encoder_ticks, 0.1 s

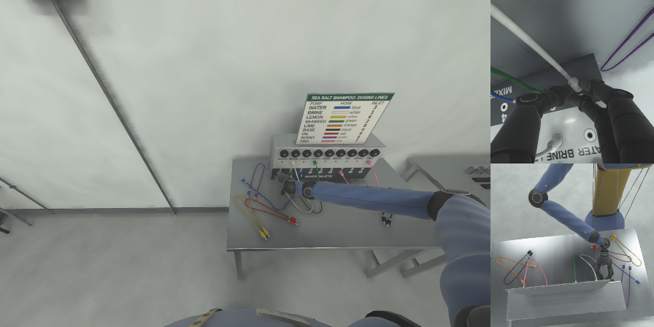R joints 56 50 -94 103 3 -58 21, 874 -264 941, 81 -6 -58, 26 93 27, 0, tips 0 -11 176, 15 19 179, -15 1 175. Torso joints 927. Base. Camera 140 -9 1748, 73 -1 -68, -1 -100 0
2683,2613,981,3225,2085,1393,2292,0,0,-11,176,15,19,179,-15,1,175,927,0,0,2048

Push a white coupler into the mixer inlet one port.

2684,2611,985,3219,2078,1396,2294,0,0,-3,173,15,3,173,-15,-1,174,927,0,0,2048
